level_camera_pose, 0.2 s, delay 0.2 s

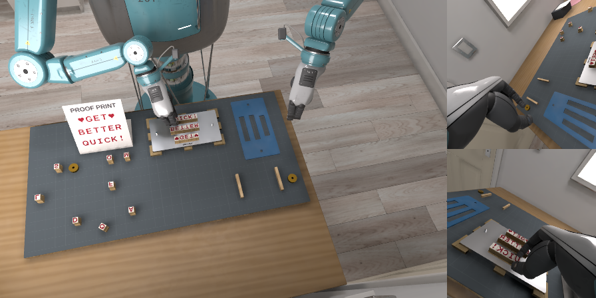R -103 826 490, 26 96 3, 17 -1 -98, 3, tips 15 34 124, 16 59 125, 7 45 63. L 208 691 443, 0 100 0, 21 0 98, 10, tips 15 -29 124, 15 -65 125, 7 -43 74. Base. Camera 876, 4 90 43, 100 -5 0
R474707372526596503517499402003t500500500i500500500m500500500 L552673361500600500521500598010t500500500i500500500m500500500 B500500500

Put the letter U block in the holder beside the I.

R474707373527596503517499402003t500499500i500501500 Li500499500
